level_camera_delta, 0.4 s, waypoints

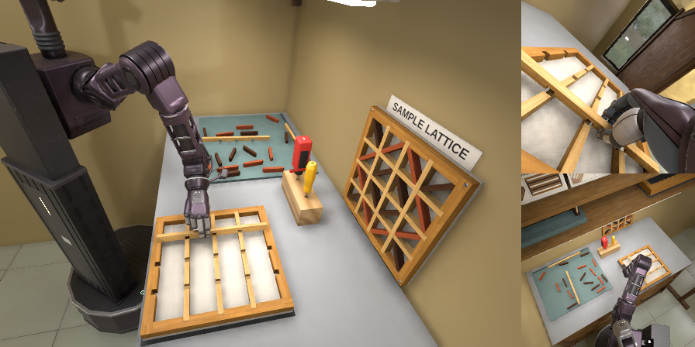R -124 571 472, 4 97 -25, 16 -26 -95, 7, tips 12 29 105, 20 49 105, 5 49 106, -9 36 47, -18 35 42. Base. Camera 614, 3 61 79, 100 -5 0

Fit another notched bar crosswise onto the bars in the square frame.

R498502503502501500493t502514495i499494498m499494497r501499501l500500500 B501500500
